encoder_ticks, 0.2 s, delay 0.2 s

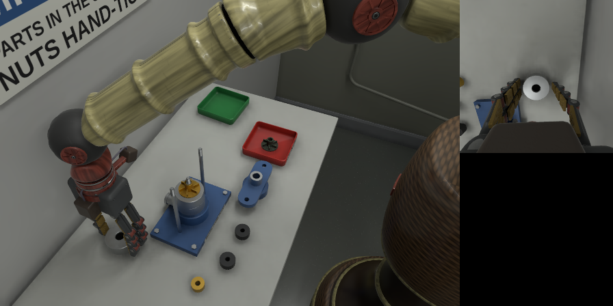R joints -41 53 20 50 0 56 -59, 624 514 27, 1 1 -100, 98 17 1, 73. Torso joints 261. Camera 229 692 670, 39 -56 -73, -82 -57 0
1584,2655,2274,2615,2051,2686,1373,73,261

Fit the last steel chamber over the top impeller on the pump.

1583,2655,2273,2614,2051,2686,1373,53,261
